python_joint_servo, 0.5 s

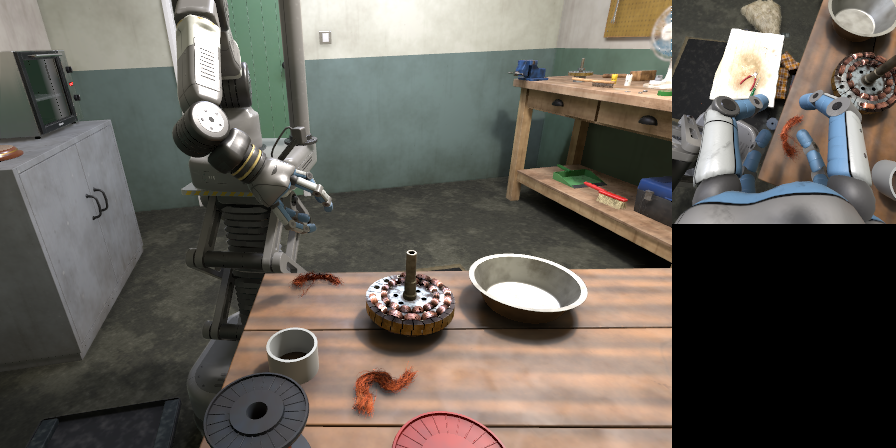R joints -18 48 90 52 64 2, 363 273 135, -34 64 -69, 85 -10 -51, 48, tips 0 -31 123, 31 0 123, 0 31 123, -31 0 123. Torso joints 206. Camera 1004 438 406, -90 -18 -41, -18 98 -4
arm.servo_j([-0.316, 0.840, 1.576, 0.909, 1.108, 0.028])
arm.gripper.move(0.048)
arm.move_thumb(0.000, -0.031, 0.123)
arm.move_index(0.031, 0.000, 0.123)
arm.move_middle(0.000, 0.031, 0.123)
arm.move_ring(-0.031, 0.000, 0.123)
torso.move(0.206)

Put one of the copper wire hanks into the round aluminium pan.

arm.servo_j([-0.314, 0.841, 1.574, 0.907, 1.110, 0.029])
arm.move_index(0.031, 0.000, 0.124)
arm.move_middle(0.000, 0.031, 0.124)
arm.move_ring(-0.031, 0.000, 0.124)
torso.move(0.171)
